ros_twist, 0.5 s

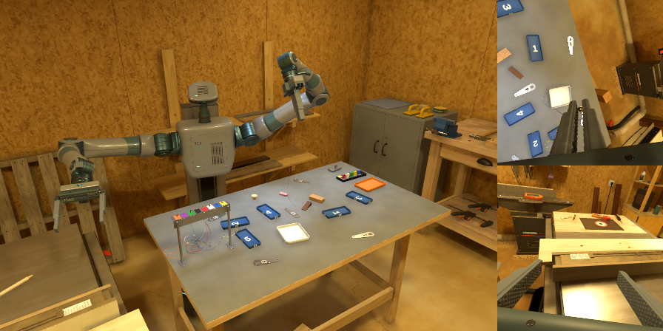R 759 -550 281, 91 0 -41, 0 -100 0, 128. L 521 346 489, 52 5 -86, 85 5 52, 9. Base. Camera 1887 -273 909, -89 25 -39, 28 96 -3

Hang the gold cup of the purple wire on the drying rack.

right_twist: {linear: {x: 0.000, y: -0.001, z: -0.001}, angular: {x: 0.00, y: 0.00, z: 0.00}}
right_gripper: {position: 0.128}
left_twist: {linear: {x: -0.051, y: -0.293, z: 0.002}, angular: {x: 0.58, y: -0.24, z: -0.74}}
left_gripper: {position: 0.006}
cmd_vel: {linear: {x: 0.000, y: 0.000}, angular: {z: 0.000}}
